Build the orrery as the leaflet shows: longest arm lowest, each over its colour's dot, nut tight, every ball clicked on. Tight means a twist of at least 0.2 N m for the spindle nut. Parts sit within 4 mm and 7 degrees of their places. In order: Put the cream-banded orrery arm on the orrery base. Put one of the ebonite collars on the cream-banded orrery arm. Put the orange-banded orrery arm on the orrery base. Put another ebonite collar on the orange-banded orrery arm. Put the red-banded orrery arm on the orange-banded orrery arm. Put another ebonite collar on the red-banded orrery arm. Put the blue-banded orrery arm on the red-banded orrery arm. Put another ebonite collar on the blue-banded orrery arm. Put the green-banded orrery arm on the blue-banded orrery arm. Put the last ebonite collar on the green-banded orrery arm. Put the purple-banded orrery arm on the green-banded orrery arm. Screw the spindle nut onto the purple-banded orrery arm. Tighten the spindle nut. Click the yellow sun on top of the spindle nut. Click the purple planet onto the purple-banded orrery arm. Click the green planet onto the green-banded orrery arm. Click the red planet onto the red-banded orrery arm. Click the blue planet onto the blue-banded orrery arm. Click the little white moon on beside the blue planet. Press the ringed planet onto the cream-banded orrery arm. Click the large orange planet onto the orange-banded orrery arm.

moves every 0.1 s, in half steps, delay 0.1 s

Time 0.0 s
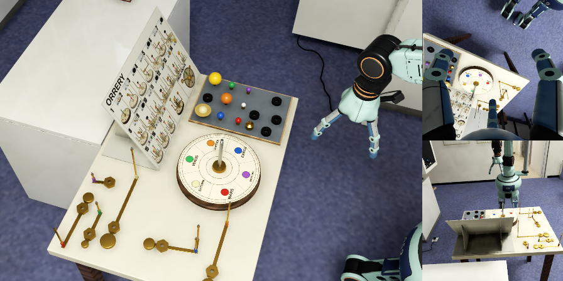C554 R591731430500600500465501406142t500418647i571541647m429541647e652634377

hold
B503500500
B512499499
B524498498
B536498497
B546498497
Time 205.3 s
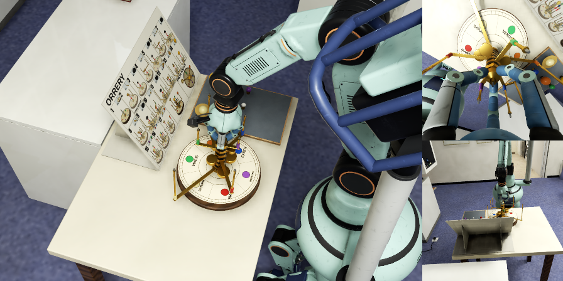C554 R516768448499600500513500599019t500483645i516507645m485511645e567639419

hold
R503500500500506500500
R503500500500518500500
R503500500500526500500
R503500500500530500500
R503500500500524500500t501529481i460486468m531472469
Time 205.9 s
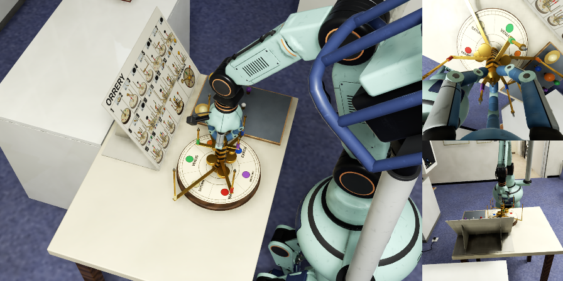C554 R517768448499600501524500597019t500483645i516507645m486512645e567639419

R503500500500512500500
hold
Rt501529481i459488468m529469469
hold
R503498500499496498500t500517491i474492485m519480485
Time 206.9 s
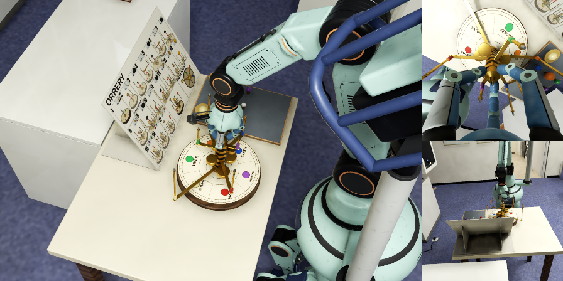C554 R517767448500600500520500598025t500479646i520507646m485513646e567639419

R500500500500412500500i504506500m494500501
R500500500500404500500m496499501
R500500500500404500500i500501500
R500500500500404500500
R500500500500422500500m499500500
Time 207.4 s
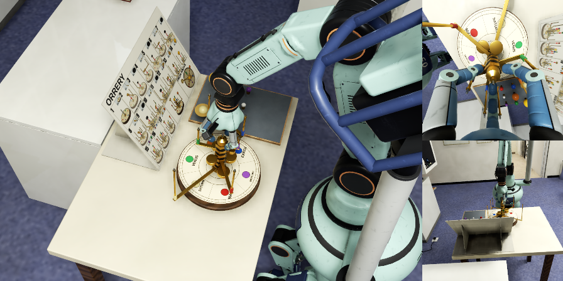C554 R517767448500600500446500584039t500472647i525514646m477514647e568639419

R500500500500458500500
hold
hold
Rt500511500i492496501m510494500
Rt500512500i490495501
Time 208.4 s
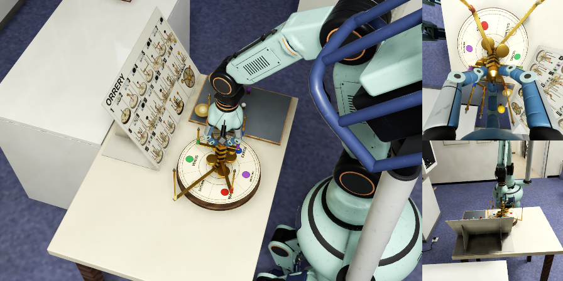C554 R517767448500600500420500560021t500482646i517510647m484509646e567639419

Rt500530480i463479468m537480467
hold
Ri463478468
hold
R498498501500510500500
R500498500500530500500
R500498500500546500500
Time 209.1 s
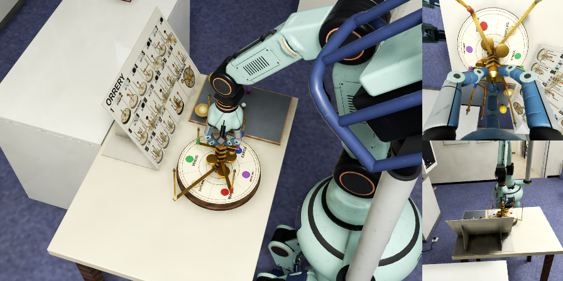C554 R517768448500600500424500564019t500483645i517509646m485509646e567639419

R498498501500552500500
R497496500500542500500i460482467m534477468
R497496500500522500500i459485467m532475469
hold
Ri457487467m530473469
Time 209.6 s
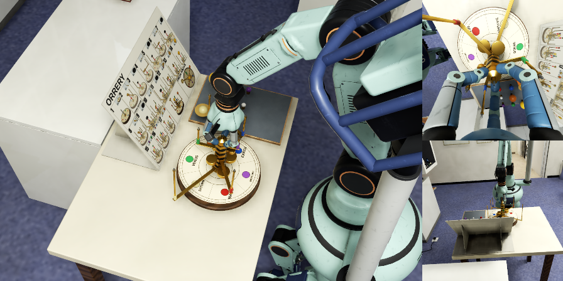C554 R517768448500600500448500586020t500484645i520504646m489513645e567639419

hold
R497496500501510502500i457488467m530472469
R497496500501532502500
R497496500500540500500i456489467m530471469
R498496501500524500500
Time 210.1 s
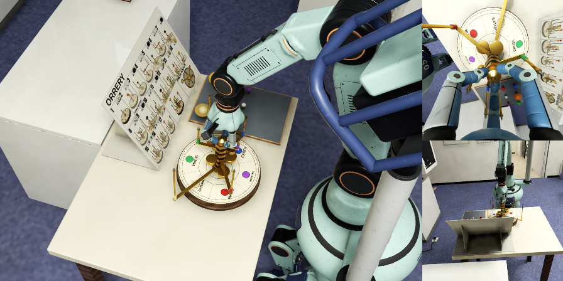C554 R517768448499600500461500592019t500484645i520505646m488512645e567639419

hold
Rt501529480i456490467m529470469
hold
R498498501502508499500
R498498501500524500500
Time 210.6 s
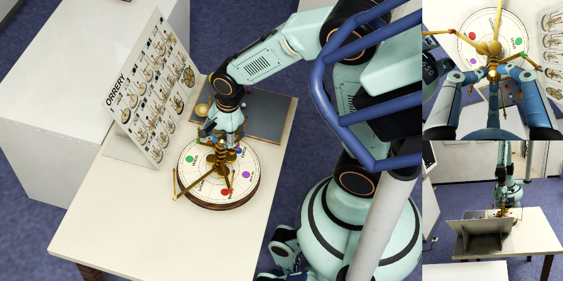C554 R517768448499600500467500594019t500484645i519506646m487511645e567639419

R498496501500528500500t501530480i455491466m530470468
hold
R498498501500506500500
Rt501529480
Rt501529480i456490466
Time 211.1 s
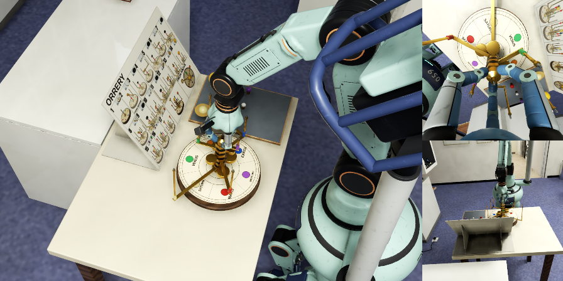C554 R517768448500600500480500598019t500484645i518507646m485509645e567639419

R500498503500496500500t501517491i472490483m520483485
R500498503500484500500t500502499i497499499m503499499
R500498503500478500500t500498500i502501500m500502500
R501498502500484500500t500497500i504502500m498503500
R501498502500492500500t500493500i506504500m494505500
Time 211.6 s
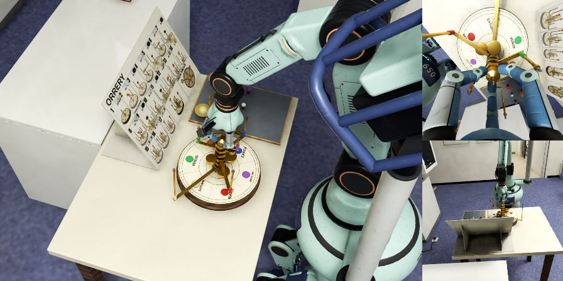C554 R517767448500600500469500595024t500480646i520508646m483509646e567639419

R500500500500496500500t500492500i505505500m492506500
Ri503504500m494503500
hold
Ri500501500
R500490500t500500501m500500501
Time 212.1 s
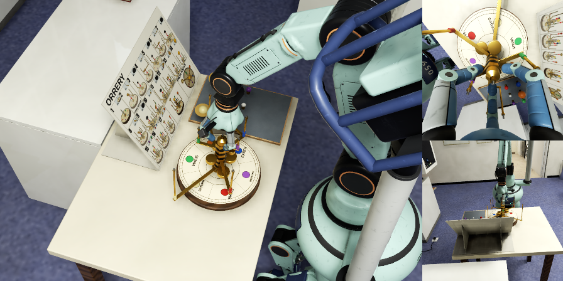C554 R517767448500600500466500594040t500472646i525513646m476514646e567639419

R500472500
R501452502
R501434509
R498430528
R497444558
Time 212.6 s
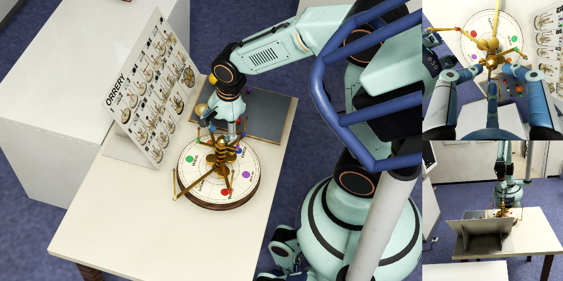C554 R517755450499600501466499594040t500472647i525513646m476514647e574637415

R496468584t500493500i506504501m494504500
R497494598
R497510603i505503500
R497516603
R497516603
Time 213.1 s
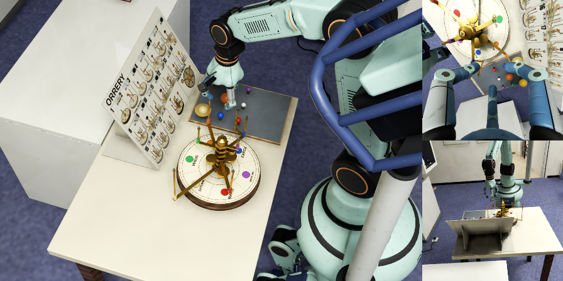C554 R516751474500600500466500594053t500465647i530517647m470517647e570639422

R497516606
R496516604
R497518603
R497518603
R497518606
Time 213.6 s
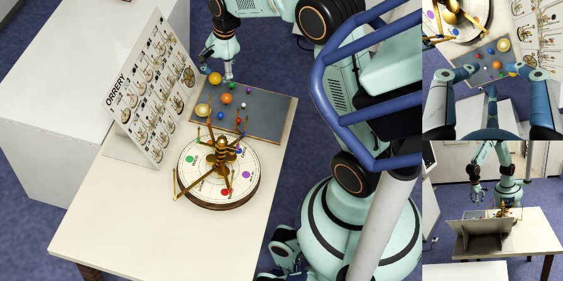C554 R516755502500600499466501594054t500465647i530517646m470518647e561648439

R497518606
R497522603
R496532594
R498552583
R497568564
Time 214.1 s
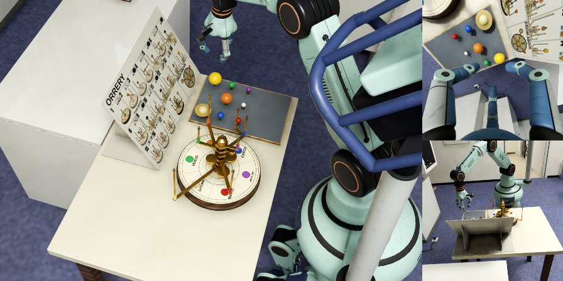C554 R515762528500600499466501594054t500465647i530517646m470518647e556662458

R497580541
R498586521
R500588507
R498580501
R499564498
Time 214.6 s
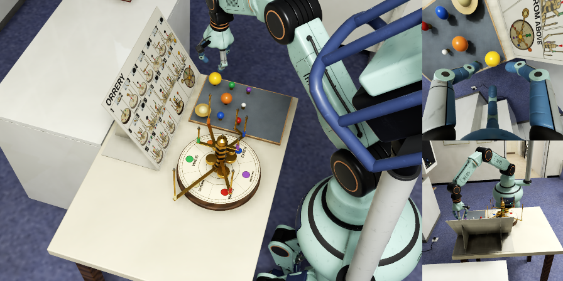C554 R515784536500600500466500594054t500465647i530517646m470518647e552677470

R500544500
R500520500500500500500
R500504500
hold
hold
R502514499
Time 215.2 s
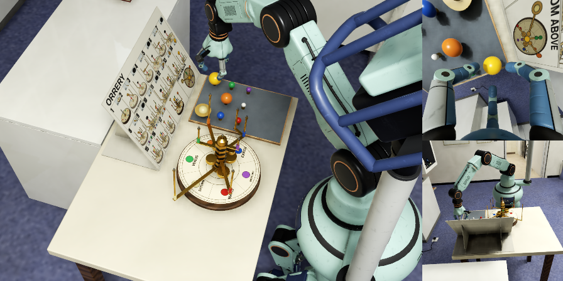C554 R515792536500600500466500594054t500465647i530517646m470518647e550682472

R500528497
R500538497
R500540500
R500528500
R500514500
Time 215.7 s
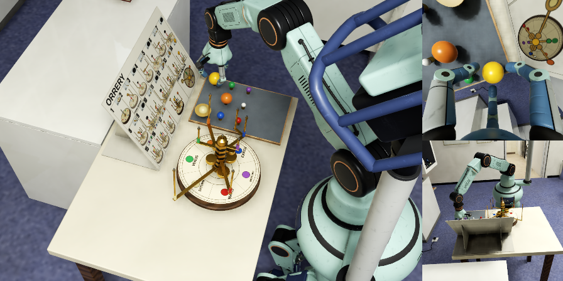C554 R515800536500600500466500594054t500465647i530517646m470518647e549686474

hold
hold
Rt500507500i495497500m506496500
Rt500512500i490494500m510494500
Rt500503499i497499499m503498499
Rt500507497i491495497m509495496
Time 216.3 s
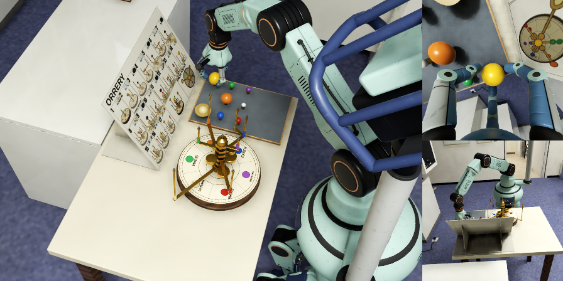C554 R515801536500600500466500594043t500471647i526515647m474515647e549687474

Rt500512495i485491493m516491493
Rt500516494i481489491m519489491
hold
Ri481490492
hold
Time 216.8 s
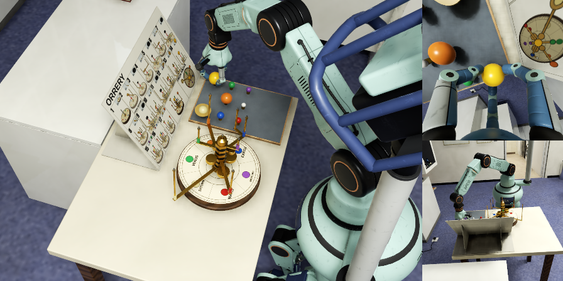C554 R515801536500600500466500594038t500474646i524514646m477513646e549687474

hold
R500482500
R500464500
R500446500
R502434499
R500426497
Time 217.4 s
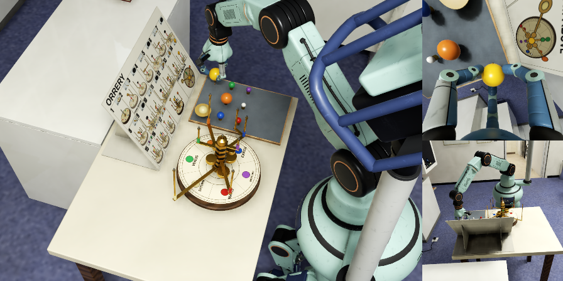C554 R515794536500600500466500594038t500474646i524514646m477513646e550683472

R500428493
R498430484
R500432473
R503432449
R503434424
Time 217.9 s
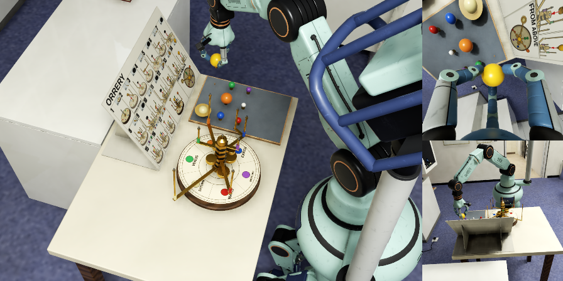C554 R515775533500600500466500594038t500474646i524514646m477513646e553671465

R503444404i482489492m518490492
R504458396
R505464393
R504466392
R504468392
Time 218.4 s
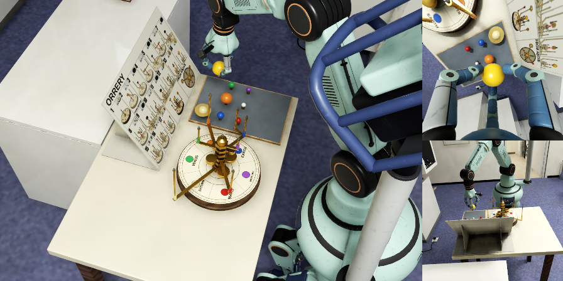C554 R516761508500600501466499594038t500474646i524514646m477513646e558653446

R504468392
R504468392
R503466390
R504466392
R504468392
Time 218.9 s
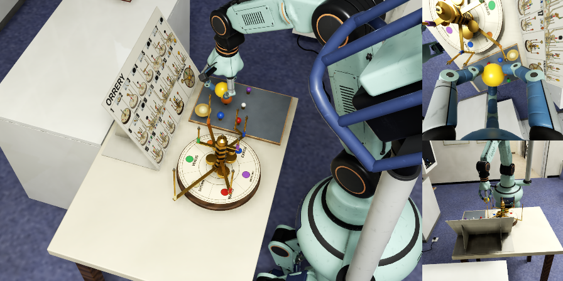C554 R517752479500600501466499594038t500474646i524514646m477513646e568641426

R505474390
R504482396
R501502423
R501520453
R500518480
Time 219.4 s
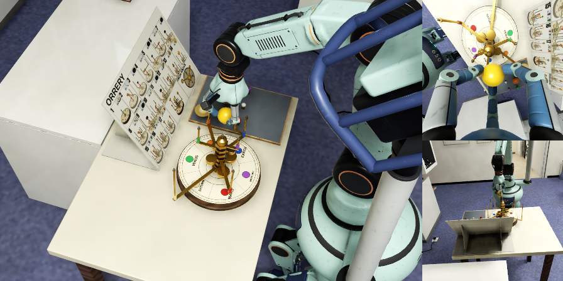C554 R518746452500600501466499594038t500474646i524514646m477513646e579635412

hold
hold
hold
R497502500
R496504498
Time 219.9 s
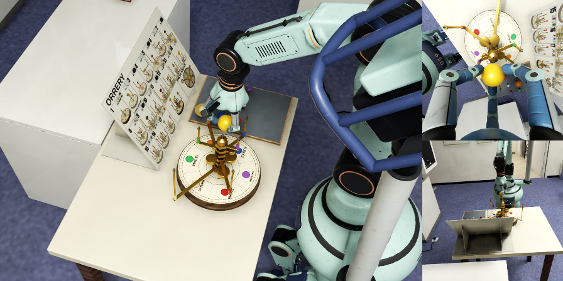C554 R518749449500600500466500594038t500474646i524514646m477513646e579635412

R498506497
R497506495
R495506496
R495508496
R498508497
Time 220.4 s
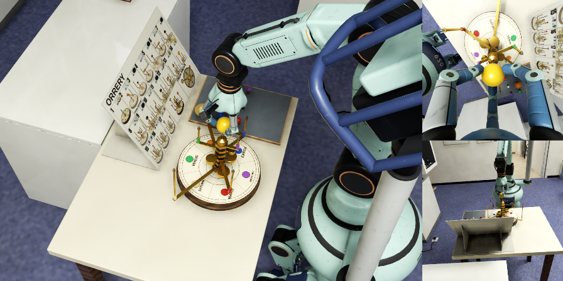C554 R517750448500600500466500594038t500474646i524514646m477513646e578636413

R499508498
R499510498
R500512500
R500510500
R500506500
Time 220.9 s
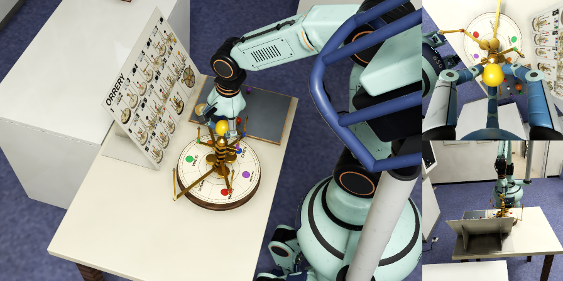C554 R517753448500600500466500594038t500474646i524514646m477513646e576636413

Ri482488491
hold
hold
R500506500t500522490i472483484m527484485
R500512500t500529485i464479476m534480477
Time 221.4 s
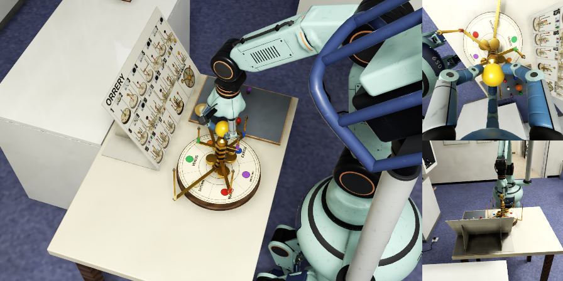C554 R517754448500600500466500594038t500474646i524513646m477513646e576636414

R500514500t500530484i464479475m535479476
R500516500
R500518500
R500516500i464480476m536479475
R500506500
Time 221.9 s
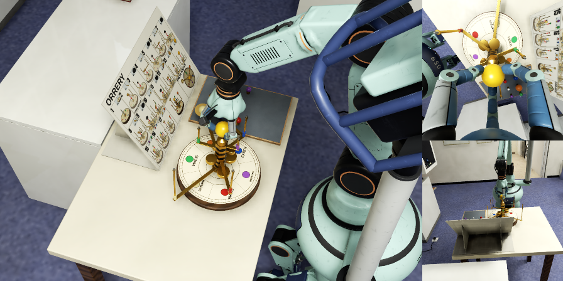C554 R517755448499600500466500594037t500474645i524513645m477513645e575636414

R500498500
R500498500
R500498500
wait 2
Rt500516493i480489490m520488490
Rt500501500i499500500m501500500
Rt500498500i502501500m498501500
Rt500496500i503502500m497502500
hold
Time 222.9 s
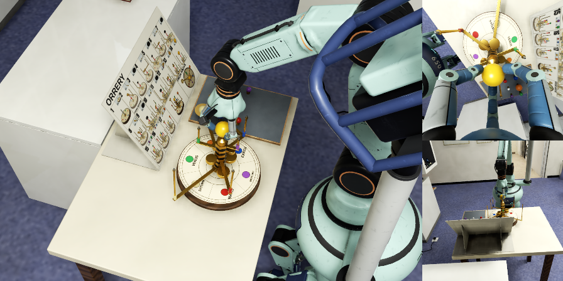C554 R517754448500600500466500594041t500472646i526514646m476514646e576636414

Rm498501500
Rt500498500i501501500m498501500
Rt500497500m498501500
Rt500497501i501501501m498501501
Ri501501501
R500488500
R500470500m499500500
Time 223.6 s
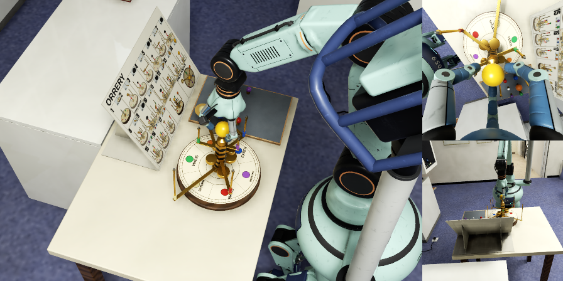C554 R517754448500600500466500594050t500466647i529516646m471517647e576636414

R503454508502498499500
R509444526502492499500
R516464550500486500500
R524502574500482500500
R527532586500480500500t500512500i490494500m510494500
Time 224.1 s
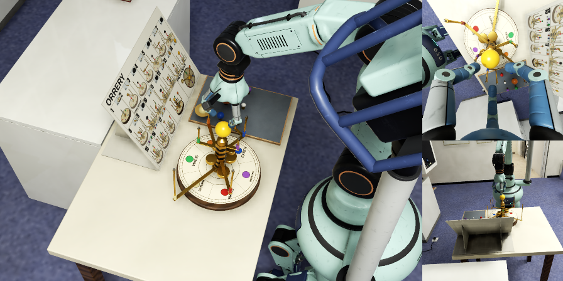C554 R519743454500600501461499592051t500466647i529517647m471517647e580635411

R528542591500478500500t500508498i490494497m510494497
R530544590502478499500t500504500i497498500m504498500
R531544591502476499500t500504500i497498500m504498500
R531544591502476499500t500511497i487493495m513493495
R531544591503478500500t500503500i497499500m503498500
